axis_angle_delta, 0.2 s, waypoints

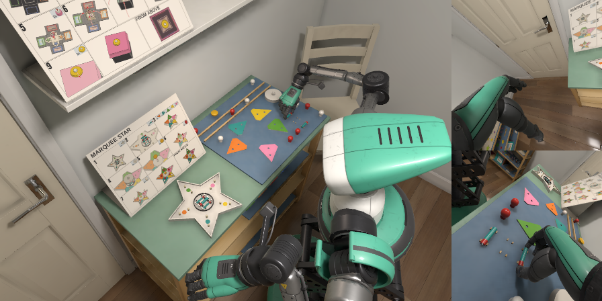R 291 -577 24, 0 0 -100, 47 88 0, 27, tips 15 17 125, 15 75 125, 6 44 74, -10 40 66, -21 39 60. L 382 371 427, 0 0 -100, -99 -16 0, 96, tips 15 12 123, 21 -106 124, 4 -106 125, -13 -107 122, -28 -104 102. Base. Camera 316 587 1158, 15 -61 -78, -97 -23 0

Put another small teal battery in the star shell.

right position: 0.0 0.0 0.4; rotation: -0.03 -0.05 1.00 0.8; gripper: 1.1; thumb: 0.1 0.7 -0.1; index: 0.1 -0.7 -0.1; middle: 0.0 0.0 -0.3; ring: 0.0 0.0 -0.3; little: 0.0 0.0 -0.3
left position: 0.1 -0.1 -0.1; rotation: 0.08 -0.66 -0.75 0.4
base: 0.0 0.0 0.1
